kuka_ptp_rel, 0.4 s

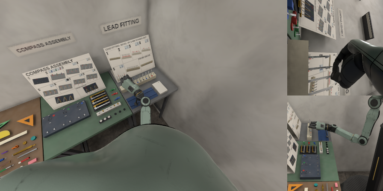R joints -14 1 102 93 -37 -139, 627 288 920, 91 37 -19, -20 79 58, 0, tips 21 49 129, 25 62 130, 8 53 81, -14 50 72. Torso joints 563. Base. Head 14 56. Camera 99 17 1531, 54 14 -83, 25 -97 0

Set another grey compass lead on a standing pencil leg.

PTP_REL {A1 -0.05, A2 -0.11, A3 0.20, A4 -0.47, A5 -0.42, A6 -1.86}
GRIP(0.5)
SET_ring({ring_x 0.0, ring_y 0.0, ring_z 0.9})
